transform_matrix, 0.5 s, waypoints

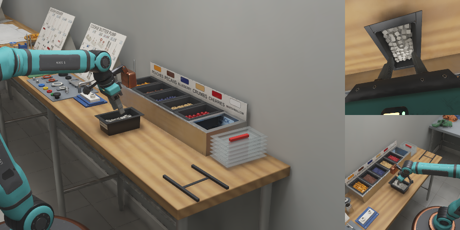R 194 423 91, 17 29 -94, -86 51 0, 48. Camera 1153 -1058 782, -40 83 -38, 90 43 -1
matrix: -0.479 -0.860 0.174 0.194 -0.808 0.510 0.294 0.423 -0.342 0.001 -0.940 0.091; gripper: 0.048

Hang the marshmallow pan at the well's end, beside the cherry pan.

matrix: -0.478 -0.860 0.176 0.194 -0.811 0.510 0.287 0.424 -0.336 -0.006 -0.942 0.055
